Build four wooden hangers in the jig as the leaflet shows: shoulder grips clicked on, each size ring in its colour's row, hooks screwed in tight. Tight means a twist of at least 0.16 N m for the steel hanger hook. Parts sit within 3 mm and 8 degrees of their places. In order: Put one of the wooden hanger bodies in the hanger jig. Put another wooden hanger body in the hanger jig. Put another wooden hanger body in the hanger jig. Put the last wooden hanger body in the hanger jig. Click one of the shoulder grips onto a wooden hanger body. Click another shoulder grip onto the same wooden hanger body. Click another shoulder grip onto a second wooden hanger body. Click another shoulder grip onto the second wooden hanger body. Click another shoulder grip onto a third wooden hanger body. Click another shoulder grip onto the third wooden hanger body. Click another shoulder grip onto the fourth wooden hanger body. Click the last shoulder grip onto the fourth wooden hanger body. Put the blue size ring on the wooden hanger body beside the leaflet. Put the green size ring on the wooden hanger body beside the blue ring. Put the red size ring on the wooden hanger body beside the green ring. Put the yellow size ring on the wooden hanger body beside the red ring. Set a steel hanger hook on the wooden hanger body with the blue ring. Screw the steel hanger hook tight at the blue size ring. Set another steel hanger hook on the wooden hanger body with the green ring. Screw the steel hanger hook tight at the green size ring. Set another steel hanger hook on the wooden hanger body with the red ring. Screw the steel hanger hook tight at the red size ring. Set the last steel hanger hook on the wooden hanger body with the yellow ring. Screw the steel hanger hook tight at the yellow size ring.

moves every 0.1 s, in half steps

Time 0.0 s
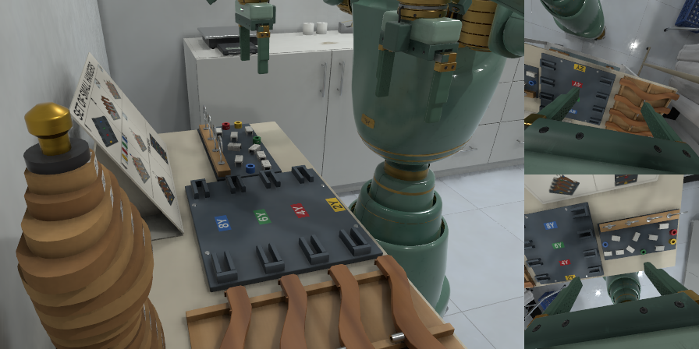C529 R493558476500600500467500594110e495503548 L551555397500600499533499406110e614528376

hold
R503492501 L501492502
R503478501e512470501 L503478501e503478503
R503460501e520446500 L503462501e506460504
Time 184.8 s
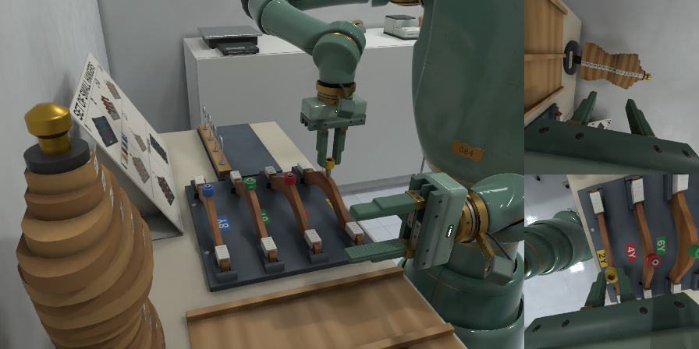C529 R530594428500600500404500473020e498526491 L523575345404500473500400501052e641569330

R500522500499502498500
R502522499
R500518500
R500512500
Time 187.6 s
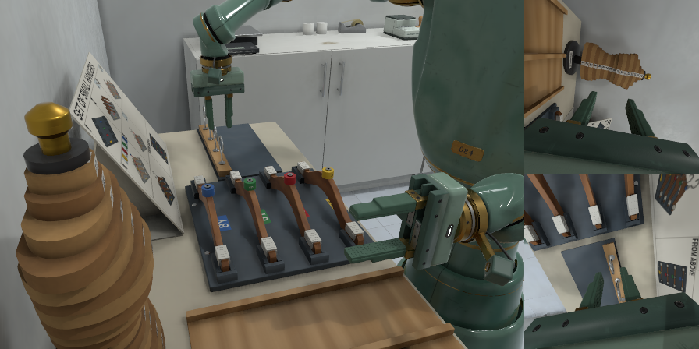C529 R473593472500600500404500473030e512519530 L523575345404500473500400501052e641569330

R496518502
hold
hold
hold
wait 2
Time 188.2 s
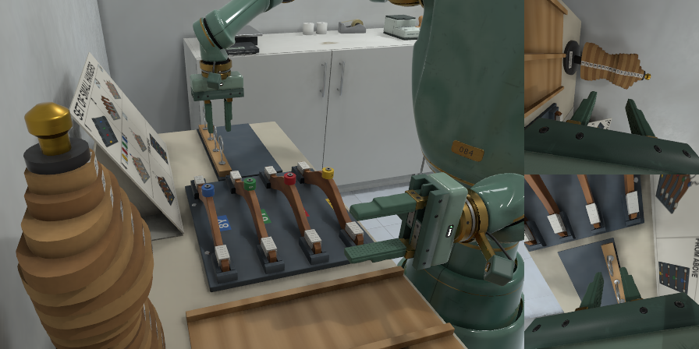C529 R472595472500600500404500474030e512520529 L523575345404500473500400501052e641569330

R502512499498498501500
R504526498
R504540498500498500500
R503550497
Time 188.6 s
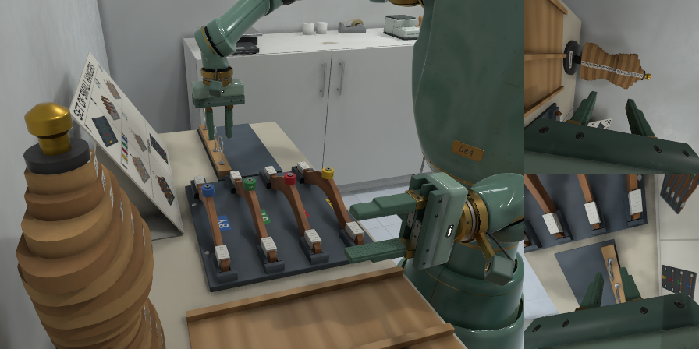C529 R473601472500600500404499472030e511522528 L523575345404500473500400501052e641569330

R504552498
R503546501
R502532499
R500516500
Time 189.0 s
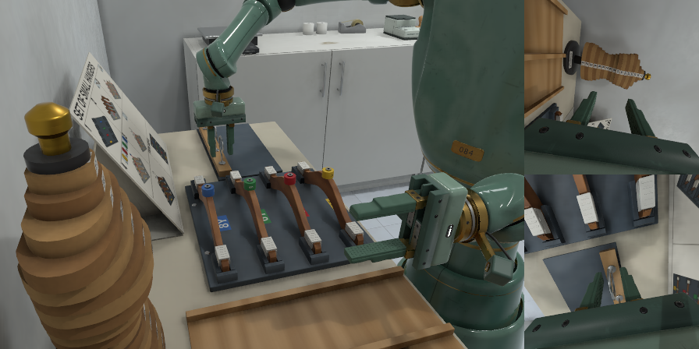C529 R473611472500600500404500472030e510525526 L523575345404500473500400501052e641569330

R500506500
hold
hold
R500498500500500500470
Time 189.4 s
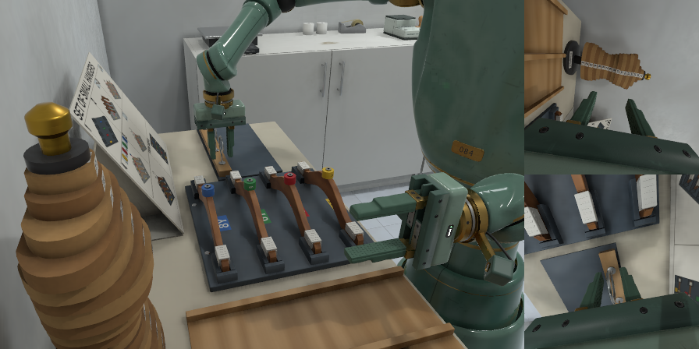C529 R473612471500600500404499472030e510525525 L523575345404500473500400501052e641569330

hold
hold
hold
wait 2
R500492500
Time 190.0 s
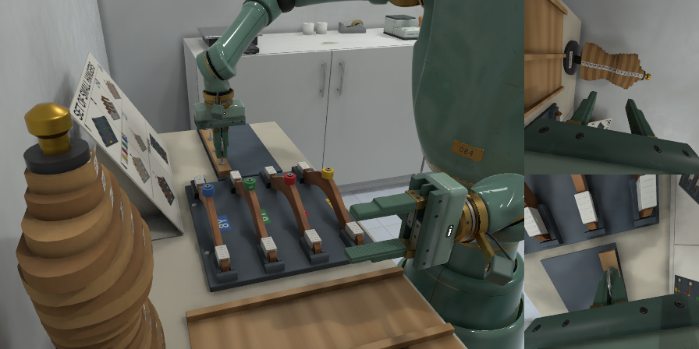C529 R473612471500600500404500472003e510525525 L523575345404500473500400501052e641569330

R502482499
R500468491e499484503
R501460478
R501458449500502500500
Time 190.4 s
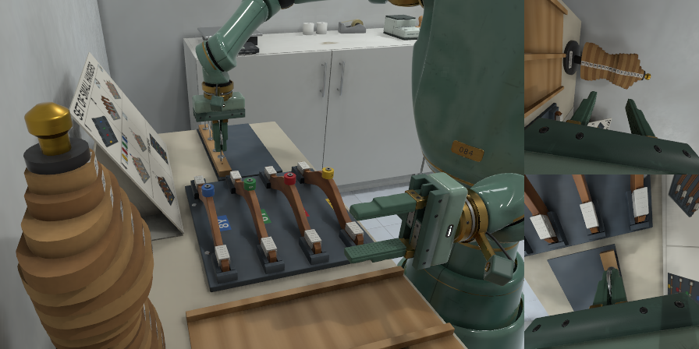C529 R473605469499600499404499472003e510523525 L523575345404500473500400501052e641569330

R501456420500504500500
R499454406500506500500
R500454399500506500500
R500456399500506500500
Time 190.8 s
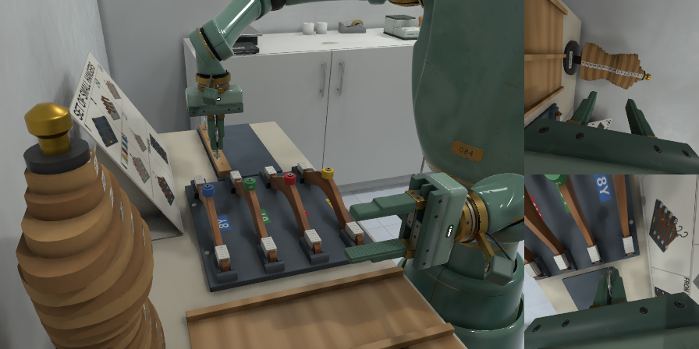C529 R473597452499600499403499476003e503523513 L523575345404500473500400501052e641569330

R499454397500506500500
R500454399500506500500
R500454399500506500500e481478410
R500458403500506500500
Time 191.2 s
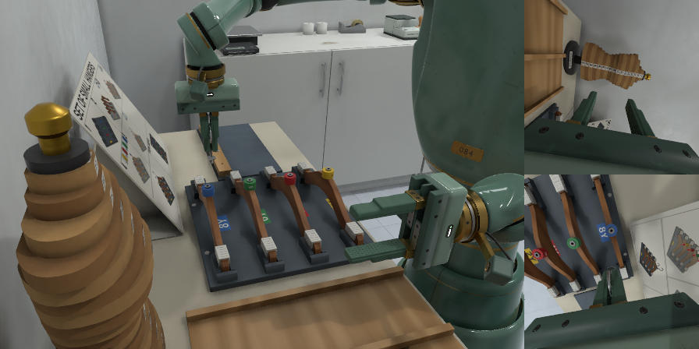C529 R472587429500600500402500480003e497520493 L523575345404500473500400501052e641569330

R499464412499504503500
R500486438499502503500
R501506469500502500500
R499514489
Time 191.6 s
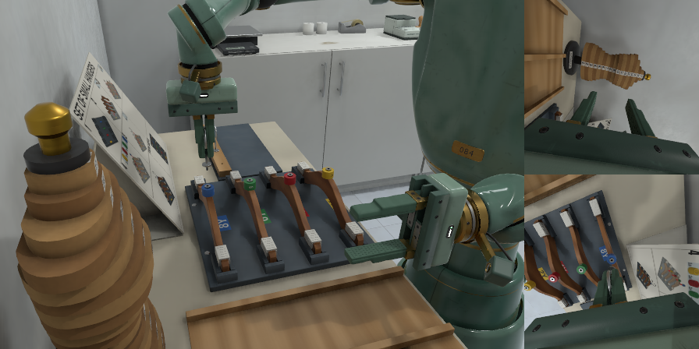C529 R472582412500600500401500483003e497518480 L523575345404500473500400501052e641569330

R499514498498500501500
hold
R501502502
hold
